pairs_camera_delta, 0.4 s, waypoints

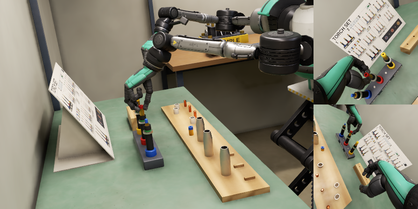R 3 -139 1448, 12 94 32, -73 30 -61, 29, tips 15 25 124, 23 69 126, 6 69 125, -10 40 66, -21 39 59. L -48 7 1172, 14 94 31, 98 -9 -15, 7, tips 15 -36 124, 24 -59 125, 6 -58 125, -10 -41 57, -21 -41 52. Base. Camera 519, -12 -94 -32

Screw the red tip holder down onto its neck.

R: position x=+0 y=+0 z=+1 grip=+1 thumb thumb_x=+0 thumb_y=+0 thumb_z=+0 index index_x=+0 index_y=+0 index_z=+0 middle middle_x=+0 middle_y=+0 middle_z=+0 ring ring_x=+0 ring_y=+0 ring_z=+0 little little_x=+0 little_y=+0 little_z=+0 | L: position x=-1 y=+1 z=+0 rotation rx=+5.9 ry=+41.6 rz=+14.6 grip=-7 thumb thumb_x=+1 thumb_y=-12 thumb_z=-4 index index_x=-2 index_y=+7 index_z=-3 middle middle_x=-1 middle_y=+6 middle_z=-2 ring ring_x=+0 ring_y=-1 ring_z=-1 little little_x=+0 little_y=-1 little_z=-1 | base forward=+0 left=+0 turn_left=+0.0
